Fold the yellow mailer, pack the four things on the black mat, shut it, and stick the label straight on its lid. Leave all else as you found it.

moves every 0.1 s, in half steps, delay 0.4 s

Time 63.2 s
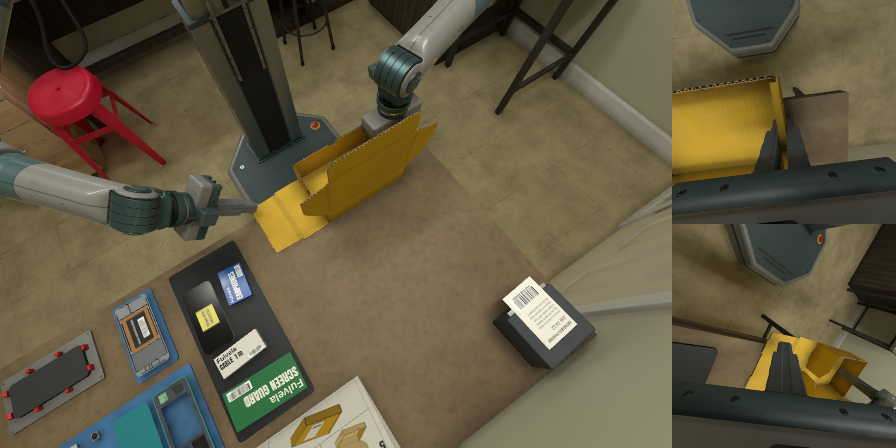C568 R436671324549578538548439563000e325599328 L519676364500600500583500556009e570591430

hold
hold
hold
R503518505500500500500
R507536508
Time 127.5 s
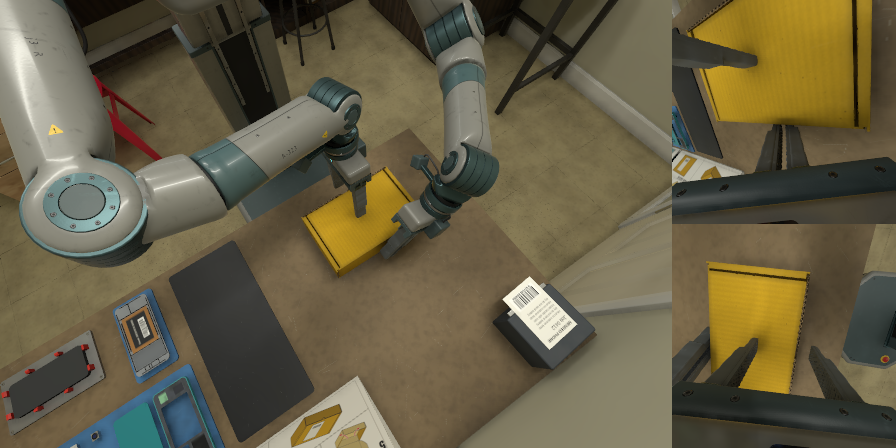C568 R496661325507599489449513585085e430572280 L518670295459587472575550544006e550618399

R460470428524586494500e397496475 L582448512460546444500
R459472426525586495491 L580458504462546443500
R459472426525588495500 L579470495463546441500
R459472426525586495491 L579480486464546440500
R459472426525586495500 L578486480465546437500
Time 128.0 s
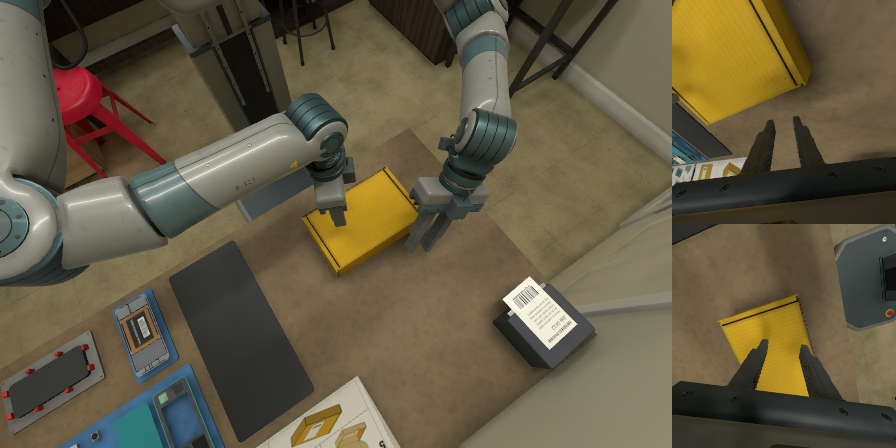C568 R490652313508600499494502600052e414569274 L534660296477588459595530512030e561612406

R459472426524586494491 L579490477465546437500
R459472426522588495500 L578492475465544437500
R460474431522582495500 L580492474465544437500
R472480449517560498500 L580492474467544436500
Re470494500 L580492474467544436500
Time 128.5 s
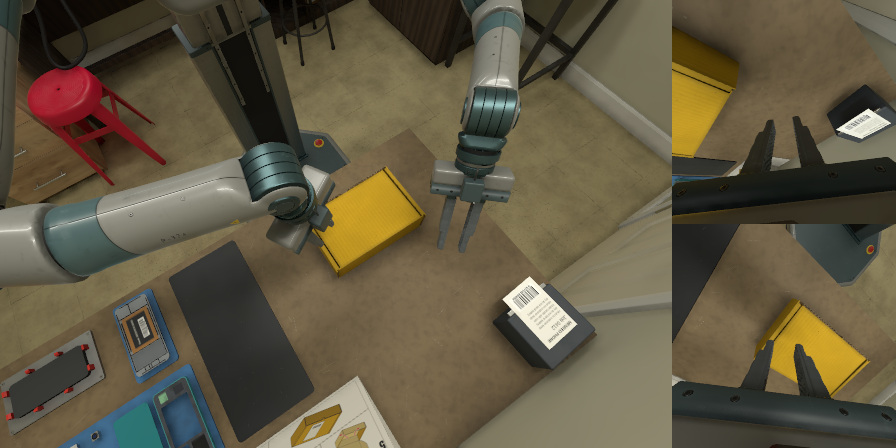C568 R483647299513599510550485585025e394569270 L549655294497581442597488478030e569608416

R494496489504514500500 L580492474467544436500
L580492476465544437500
R498498501 L580492476465544437500
L574492477467542440500
L553492484476532456500
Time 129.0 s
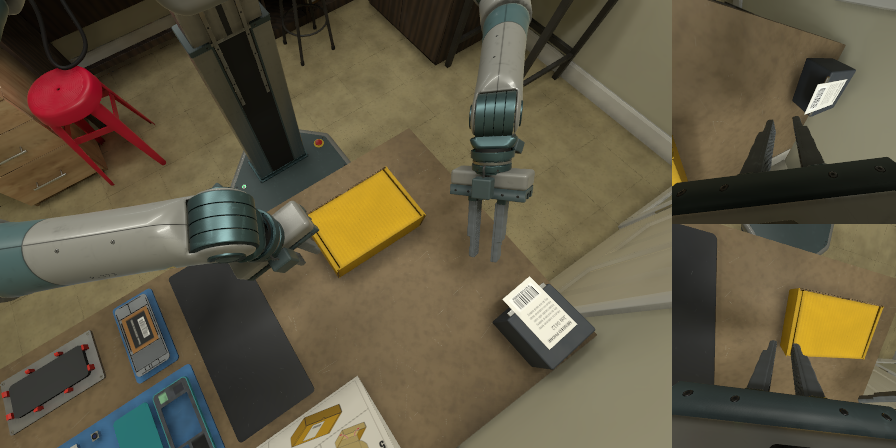C568 R477643288521597514580475555025e379569271 L563654289507567426576448460030e573605423

hold
hold
L501498502
hold
hold
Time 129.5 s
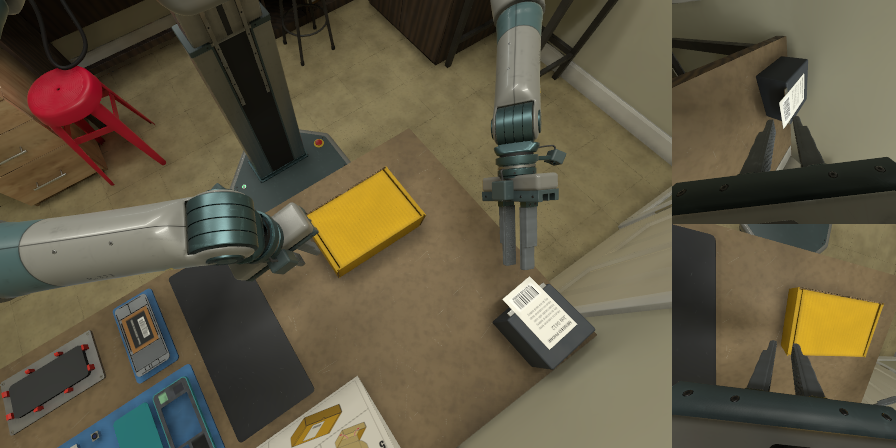C568 R477643287521597514581475553025e378568271 L579653284506545411533415459030e576601427

L499508482
L499518466500500500497
L499522453
L499522453500500500497
L499518457
L499516464
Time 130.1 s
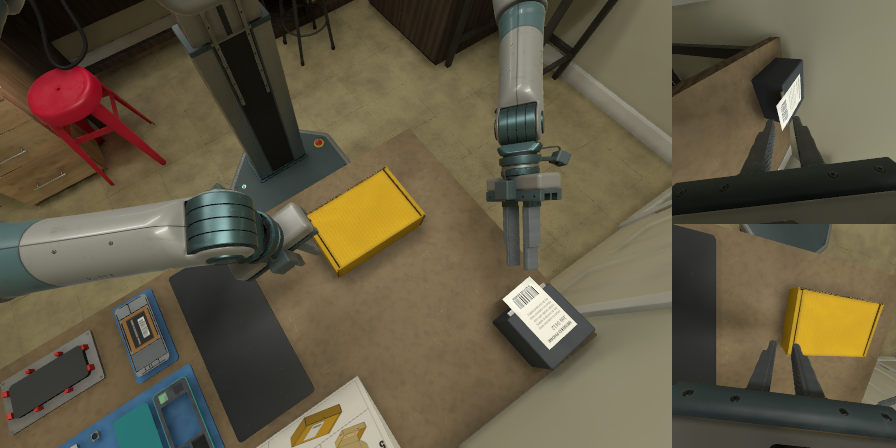C568 R477643287521597514581475553025e378568271 L580653284506544410530414460030e576600426

L500508475
hold
hold
hold
hold
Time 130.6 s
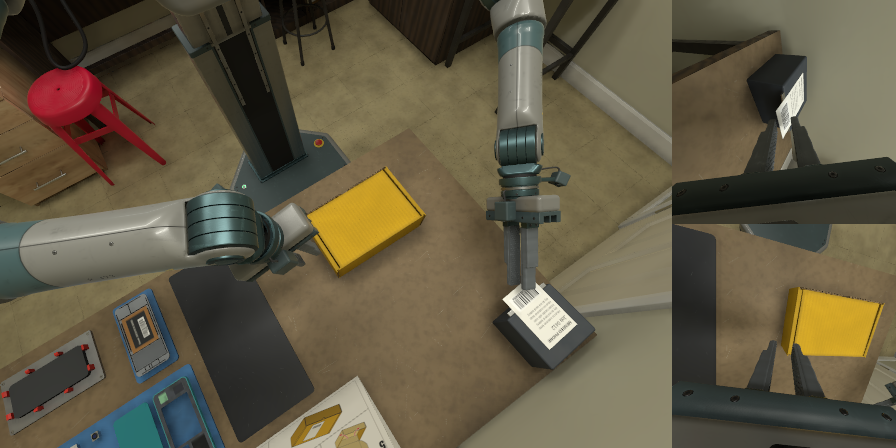C568 R477643287521597514581475553025e378568271 L580658274505543410530414460024e574601416

L498498501500500500476
hold
hold
L501512502
L497516506
L495508507
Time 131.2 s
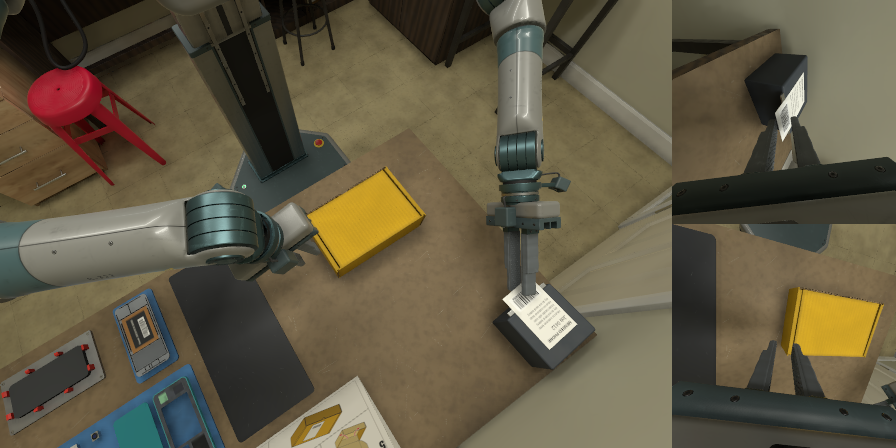C568 R477643287521597514581475553025e378568271 L580659273506544410530414460018e573601414

L491498512
L488488516
L484474520
L479458528
L479444532
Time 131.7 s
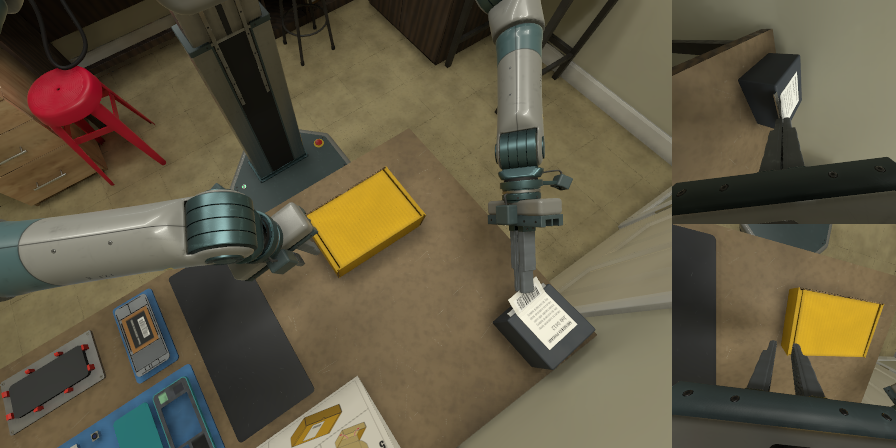C568 R477643287521597514581475553025e378568271 L580656273506542409529412462000e573601415

L476444531
L473442533
L470438537
L453444547
L427458554499502498500
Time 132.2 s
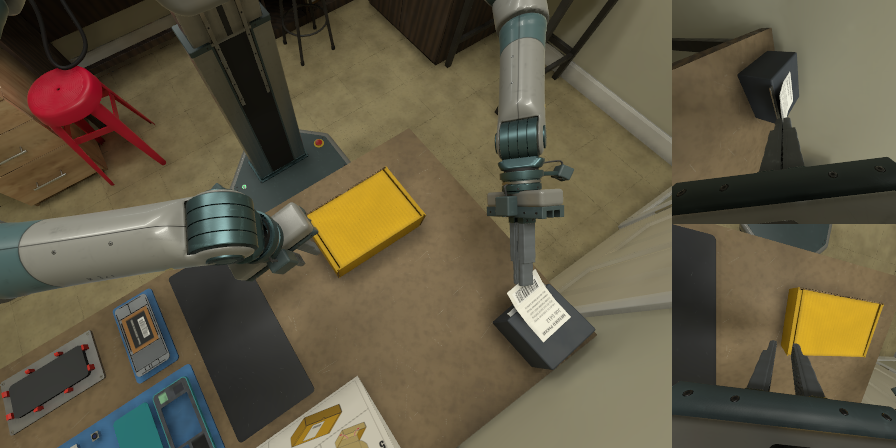C568 R477643288521597514581475553025e378568270 L578651276506543410530413460000e575600419

L401474561500504500500
L389484564
L384488564500504500500
L382490563500504500500
L382490563
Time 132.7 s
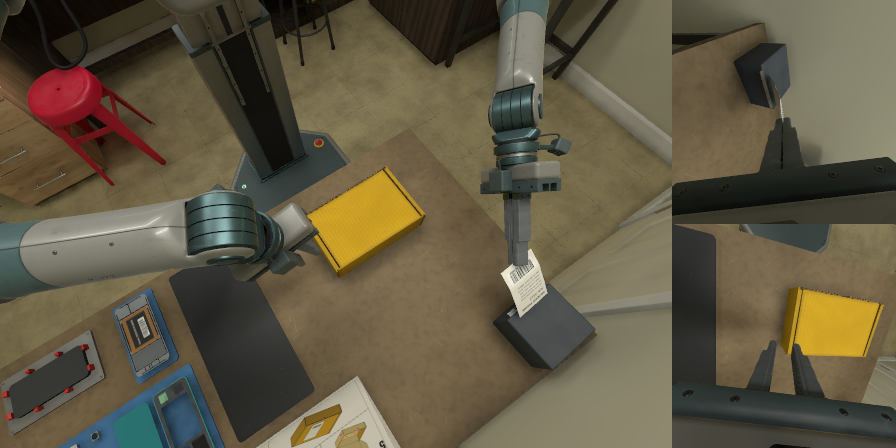C568 R477643287521597514581475553025e378568271 L571641284506544410530414460000e578599428

L382490563500504500500
L383490565498504501500
L383488565498506501500
L381490566
L380492564500504500500
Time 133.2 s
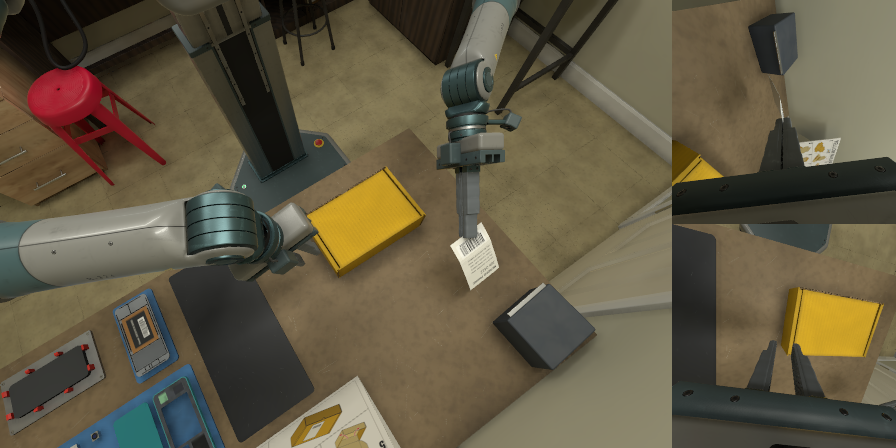C568 R477643287521597514581475553025e378568271 L549638296504544410529414459000e573607437

L380496564
L381498561500504500500
L381502561
L383508560
L400510551e439552509
